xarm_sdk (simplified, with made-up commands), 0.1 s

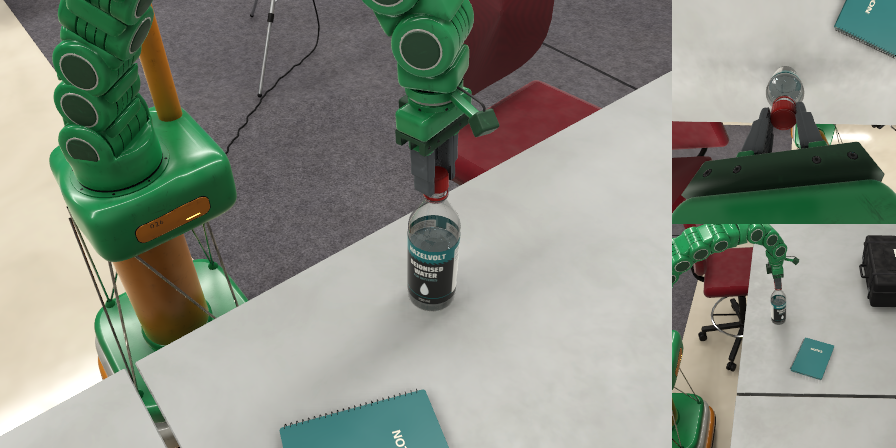R 640 294 1066, 3 2 -100, 19 -98 -2, 34. Camera 1156 -167 1645, -62 36 -69, 56 83 -7
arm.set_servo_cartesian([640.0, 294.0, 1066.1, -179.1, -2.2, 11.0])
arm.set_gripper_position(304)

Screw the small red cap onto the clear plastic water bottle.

arm.set_servo_cartesian([639.6, 294.0, 1058.8, -179.6, -0.4, 11.5])
arm.set_gripper_position(2)
